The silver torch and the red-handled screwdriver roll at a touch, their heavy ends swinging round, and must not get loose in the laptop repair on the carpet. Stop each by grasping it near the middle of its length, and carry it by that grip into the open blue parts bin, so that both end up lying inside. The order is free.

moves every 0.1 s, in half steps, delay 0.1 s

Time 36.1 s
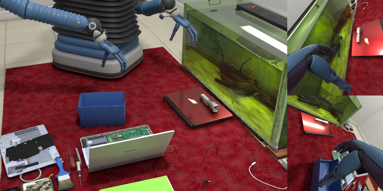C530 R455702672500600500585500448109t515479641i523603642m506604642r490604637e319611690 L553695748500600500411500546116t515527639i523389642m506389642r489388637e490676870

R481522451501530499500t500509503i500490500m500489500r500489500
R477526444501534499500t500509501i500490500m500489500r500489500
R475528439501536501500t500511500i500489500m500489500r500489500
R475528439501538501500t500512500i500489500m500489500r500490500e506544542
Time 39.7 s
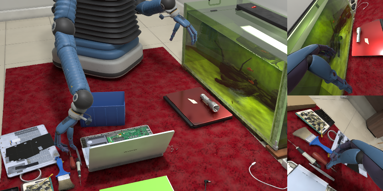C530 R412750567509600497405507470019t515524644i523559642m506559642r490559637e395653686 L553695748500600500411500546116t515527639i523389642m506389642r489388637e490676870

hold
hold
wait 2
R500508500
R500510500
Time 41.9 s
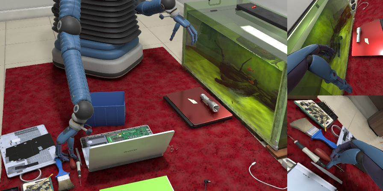C530 R411762567508600496405507469017t515525644i523558643m506557642r490556638e403650681 L553695748500600500411500546116t515527639i523389642m506389642r489388637e490676870

Rt500502500i500498499m500499499r500496500
Rt500507500i499497498m500498499r500497500
Rt501513500i499496498m500496499 L500502497
Rt501514500i499494498
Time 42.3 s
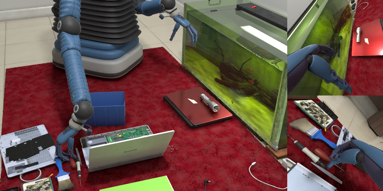C530 R411762567508600496405507469016t515526644i523557642m506557642r490552637e403650681 L553694748500600500411500546116t515527639i523389642m506389642r489388637e490676870

hold
Rm500496499
hold
Rm500495498
R501498499
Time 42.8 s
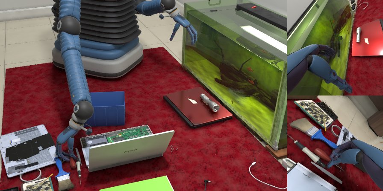C530 R412762567508600496405507469015t515527645i523557642m506557642r490552637e403650681 L553694748500600500411500546116t515527639i523389642m506389642r489388637e490676870

R501482499
R501462501
R501444507500498500500
R509434523500490500500
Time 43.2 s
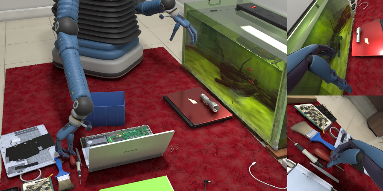C530 R412754568508600496405507469014t515527645i523557642m506557642r490552637e396653686 L553694748500600500411500546116t515527639i523389642m506389642r489388637e490676870

R519432546501482499500
R529438568501474499500e410532577
R532446579501468499500
R536458589501466499500
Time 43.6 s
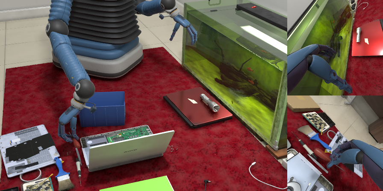C530 R417739580509600497412507453014t515527645i523557642m506557642r490552637e379660701 L553694748500600500411500546116t515527639i523389642m506389642r489388637e490676870

R538464590501466499500
R541468593503464500500e429506564
R539472594503462500500e429500559
R539476594503462497500e433496555
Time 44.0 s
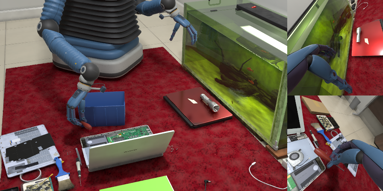C530 R425730600509600500427507432014t515527645i523557642m506557642r490552637e364662715 L553694748500600500411500546116t515527639i523389642m506389642r489388637e490676869

R541478596503464497500e437494550
R541478593501464499500t502512499i499493497e440488545
R539478594501462499500e442486539
R539476594503462497500e444482535
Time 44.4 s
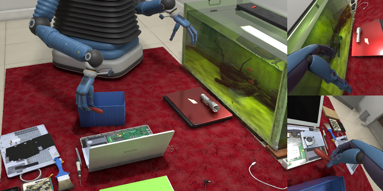C530 R433724621509599503448508415014t515528644i523557642m506557642r490552637e351660725 L553694748500600500411500546116t515527639i523389642m506389642r489388637e490676869

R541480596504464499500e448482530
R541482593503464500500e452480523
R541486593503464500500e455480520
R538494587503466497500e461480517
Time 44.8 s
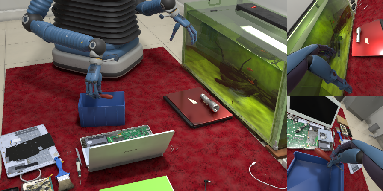C530 R441719642508599507473509404014t515528644i523557642m506557642r490552637e342656730 L553694748500600500411500546116t515527639i523389642m506389642r489388637e490676869

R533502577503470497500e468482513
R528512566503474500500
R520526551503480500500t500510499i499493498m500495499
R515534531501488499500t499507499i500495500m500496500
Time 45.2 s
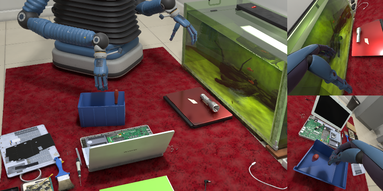C530 R447721656507599510492510401000t516538644i522551640m506552640r490552637e337653733 L553694748500600500411500546116t515527639i523389642m506389642r489388637e490676869

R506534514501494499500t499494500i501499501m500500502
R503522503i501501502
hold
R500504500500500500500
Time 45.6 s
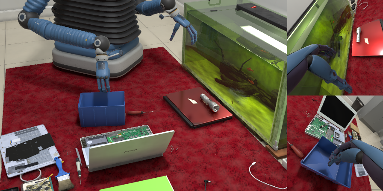C530 R448725658507599510495511401003t515533644i523551642m506552642r490552637e337654734 L553694748500600500411500546116t515527639i523389642m506389642r489388637e490676869

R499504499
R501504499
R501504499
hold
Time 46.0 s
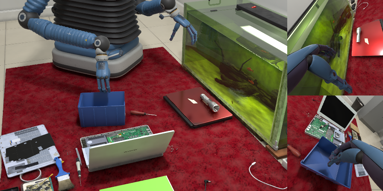C530 R448725658507599510495510401003t515533644i523552642m506552642r490552637e337654734 L553694748500600500411500546116t515527639i523389642m506389642r489388637e490676869

hold
R508490500t500496500i500502500m500502500r500503500
R520476500501502501500t500493501i500506500m500506500r500506500
R545478499500502503500t500490501i500509500m500509500r500509500
R571492499500504506500t500489500i500510500m500510500r500510500
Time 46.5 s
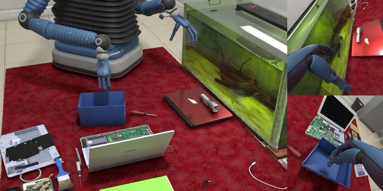C530 R451721658507599510494511401012t515528644i523555642m506556642r490556637e341656732 L553694748500600500411500546116t515527639i523389642m506389642r489388637e490676869

R591506499499506507500e589542475
R603518500497506509500e603544475
R607526499499506510500e613544479
R607532499500508508500e616540484
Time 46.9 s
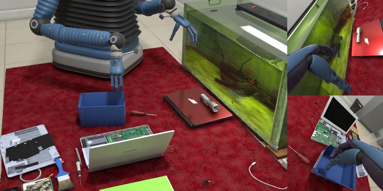C530 R471723659501600509489509401028t515520644i523564642m506564642r490565637e363666728 L553694748500600500411500546116t515527639i523389642m506389642r489388637e490676869

R599548499499506507500e609532492
R585562499500504506500e596524496
R564574501499504504500e575518501
R541578498e552512504
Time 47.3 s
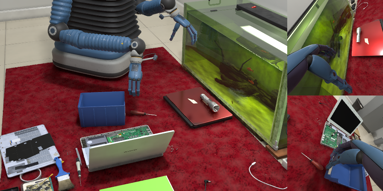C530 R490733658496600508485508401028t515520644i523564642m506564642r490565637e384671726 L553694748500600500411500546116t515527639i523389642m506389642r489388637e490676869

R521572501500502500500e531508508
R510560498e520504505
R503550500500500500500e510502504
R500538500
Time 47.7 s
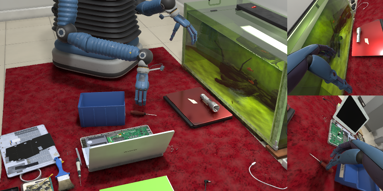C530 R495747658496600508483507402028t515520644i523564642m506564642r490565637e390672727 L553694748500600500411500546116t515527639i523389642m506389642r489388637e490676869

R500522500
hold
hold
hold
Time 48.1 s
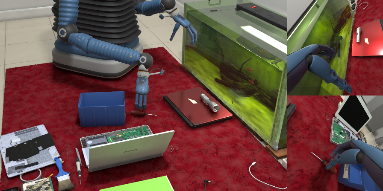C530 R495750658496600508483507402028t515520644i523564642m506564642r490565637e390673728 L553694748500600500411500546116t515527639i523389642m506389642r489388637e490676869

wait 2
R497518497
R496530496
R496540496
R497544497
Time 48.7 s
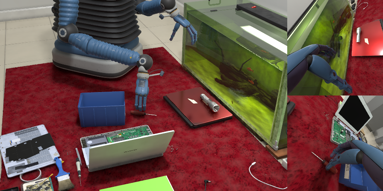C530 R494753658496600508483507402028t515520644i523564642m506564642r490565637e391673728 L553694748500600500411500546116t515527639i523389642m506389642r489388637e490676869

R497542497
R499536499
R500528500
R500520500t499502500i500498500m500498500r500498500
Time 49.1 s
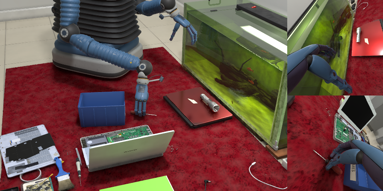C530 R494761658496600508483507402028t515520644i523564642m506564642r490565637e393673729 L553694748500600500411500546116t515527639i523389642m506389642r489388637e490676869

R500512503t499505500i500494500m500495500r500495500
R500508506t500509500i500491500m500492500r500492500
Rt500505500m500490500r500490500
Rt500504500i500494500m500495500r500495500
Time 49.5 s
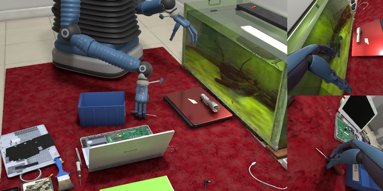C530 R494762658496600508483507402017t515526644i523557642m506558642r490558638e393673729 L553694748500600500411500546116t515527639i523389642m506389642r489388637e490676869

Rt500503500i499498499m500500499r500496500
Rt500509500i499497498r500499500
Rt501515500i499495498m500499499r500499499
Ri499495498m500497499r500498499
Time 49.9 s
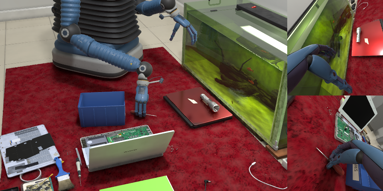C530 R494762658496600508483507402015t515526644i523556642m506557642r489555638e393673729 L553694748500600500411500546116t515527639i523389642m506389642r489388637e490676869

R499504501i499494498
R499490501r500498499e489498494
R500470500e483496492
R501446499
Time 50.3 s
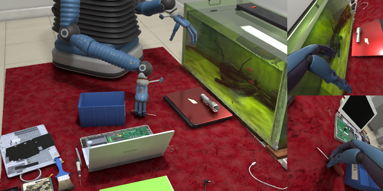C530 R494759658496600508483507402015t515527645i523556642m506557642r489555638e392673728 L553694748500600500411500546116t515527639i523389642m506389642r489388637e490676869

R500430500
R497416500
R494404500e470492488
R492398500501498501500
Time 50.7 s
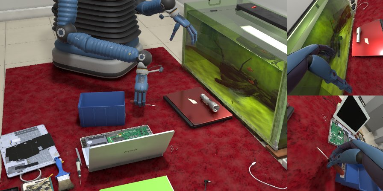C530 R493740658496600508483507402015t515527645i523556642m506557642r489556638e387672727 L553694748500600500411500546116t515527639i523389642m506389642r489388637e490676869

R487398499
R482398499501498501500
R476400499501498501500e466486481
R466404500503496500500e459482476
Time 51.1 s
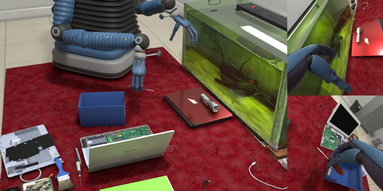C530 R489718658496600508485507401015t515527645i523556642m506557642r489556638e380670724 L553694748500600500411500546116t515527639i523389642m506389642r489388637e490676869

R458406498503494500500e453480479
R442418499503494500500e439478485
R426430498503492500500
R411452500503490500500
